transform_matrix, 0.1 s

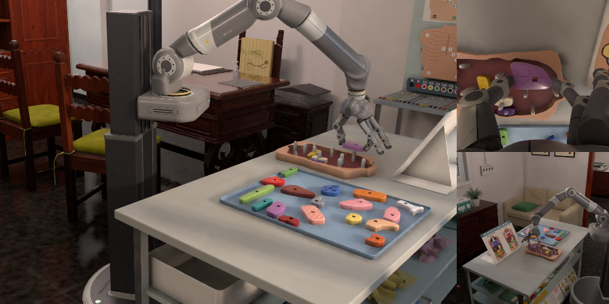R 716 111 908, 7 12 -99, 86 -51 0, 74, tips 0 -50 176, 30 118 163, 0 47 178, -30 119 162. Base. Camera 596 -1759 1450, -17 93 -31, 98 19 4
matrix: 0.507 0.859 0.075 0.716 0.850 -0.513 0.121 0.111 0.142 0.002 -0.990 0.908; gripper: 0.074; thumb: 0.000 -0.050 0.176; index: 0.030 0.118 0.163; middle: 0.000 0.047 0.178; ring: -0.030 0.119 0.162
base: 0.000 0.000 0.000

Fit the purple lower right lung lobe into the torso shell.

matrix: 0.503 0.861 0.074 0.714 0.852 -0.509 0.121 0.112 0.142 0.002 -0.990 0.904; gripper: 0.059; thumb: 0.000 -0.035 0.174; index: 0.030 0.118 0.162; middle: 0.000 0.024 0.174
